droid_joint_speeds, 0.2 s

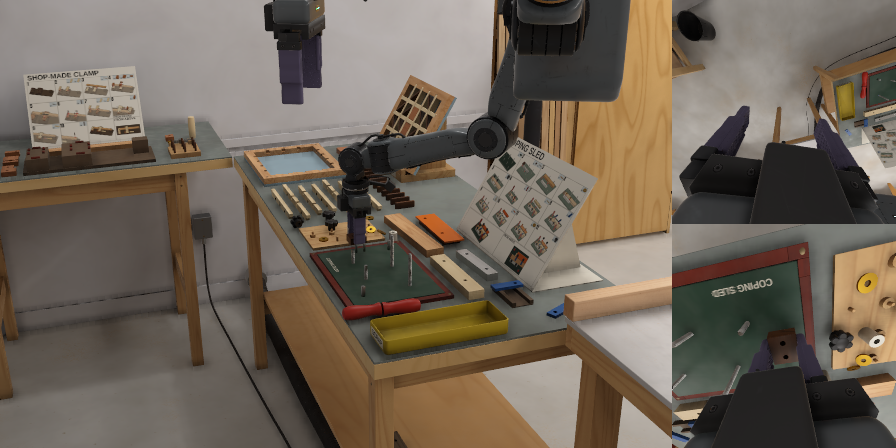R joints 11 4 16 67 -5 -79 -41, 470 -373 61, 0 0 -100, 49 -87 0, 35. L joints 0 135 4 111 -74 43 119, 371 466 632, 0 0 -100, 0 -100 0, 94. Torso joints 782. Base. Camera 62 1597 883, 21 -91 -36, -98 -22 -2

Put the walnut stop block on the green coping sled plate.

[-0.02, 0.03, 0.10, -0.02, -0.06, 0.03, -0.05, 0.73, 0.00, 0.00, 0.00, 0.00, 0.00, 0.00, 0.00, 0.00, 0.000, 0.000, 0.000, 0.00]
